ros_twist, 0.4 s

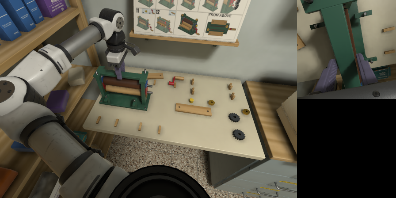R 728 228 179, 0 1 -100, -100 0 0, 38. Base. Head 10 50. Camera 246 14 605, 64 12 -76, 18 -98 0

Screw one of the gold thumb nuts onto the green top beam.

twist: {linear: {x: 0.025, y: -0.110, z: 0.066}, angular: {x: 0.00, y: 0.01, z: 0.13}}
gripper: {position: 0.041}
cmd_vel: {linear: {x: 0.000, y: 0.000}, angular: {z: 0.000}}
head: {pan: 0.00, tilt: 0.00}
